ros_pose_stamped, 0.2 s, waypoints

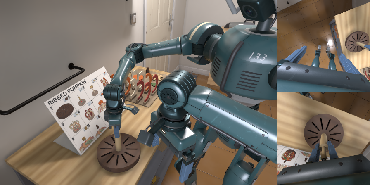R 492 -214 142, 0 0 -100, 45 89 0, 26. L 477 110 327, 0 0 -100, 0 -100 0, 110. Base. Camera 686 334 719, -41 -73 -54, -87 49 -1
right_pose: {position: {x: 0.4922, y: -0.2139, z: 0.1423}, orientation: {x: 0.230, y: 0.973, z: 0.000, w: 0.000}}
right_gripper: {position: 0.0262}
left_pose: {position: {x: 0.4767, y: 0.1095, z: 0.3266}, orientation: {x: 1.000, y: 0.000, z: 0.000, w: 0.000}}
left_gripper: {position: 0.1100}
base: {forward: 0.0000, left: 0.0000, turn_left: 0.000}

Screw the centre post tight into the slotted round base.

right_pose: {position: {x: 0.4918, y: -0.2139, z: 0.1417}, orientation: {x: 0.330, y: 0.944, z: 0.000, w: 0.000}}
right_gripper: {position: 0.0000}
left_pose: {position: {x: 0.4767, y: 0.1090, z: 0.3270}, orientation: {x: 1.000, y: 0.000, z: 0.000, w: 0.000}}
base: {forward: 0.0003, left: 0.0004, turn_left: 0.000}
